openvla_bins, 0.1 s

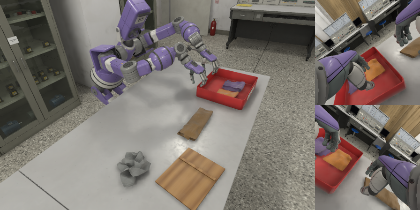R 238 -133 1177, 14 82 56, 83 20 -51, 42, tips 15 18 124, 21 75 125, 4 75 125, -12 75 121. L 328 -212 1283, 10 86 51, -80 -24 56, 42, tips 15 -19 125, 21 -75 126, 4 -75 125, -13 -76 122. Base. Camera 1543, -4 -81 -59

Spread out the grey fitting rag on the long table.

128 128 128 128 128 128 111 128 128 128 128 128 128 128 128 128 128 128 128 128 128 128 128 128 128 111 128 128 128 128 128 128 128 128 128 128 128 128 127 116 128
